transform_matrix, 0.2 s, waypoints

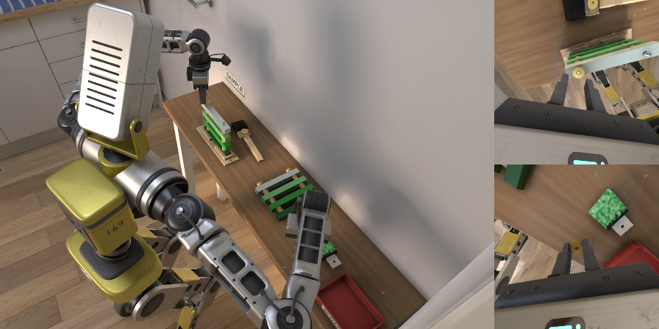R 280 -400 63, 0 0 -100, 53 -85 0, 21. L 447 168 180, 0 0 -100, -71 -70 0, 30. Base. Camera -201 -595 973, 50 43 -76, 67 -74 2
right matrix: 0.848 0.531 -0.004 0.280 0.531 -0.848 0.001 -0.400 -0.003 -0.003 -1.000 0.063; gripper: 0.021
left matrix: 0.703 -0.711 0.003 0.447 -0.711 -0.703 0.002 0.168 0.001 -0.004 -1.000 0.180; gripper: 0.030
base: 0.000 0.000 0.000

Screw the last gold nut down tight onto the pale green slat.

right matrix: 0.629 0.778 -0.004 0.293 0.778 -0.629 0.000 -0.360 -0.003 -0.003 -1.000 0.084; gripper: 0.000
left matrix: 0.863 -0.505 0.003 0.461 -0.505 -0.863 0.003 0.209 0.001 -0.004 -1.000 0.194
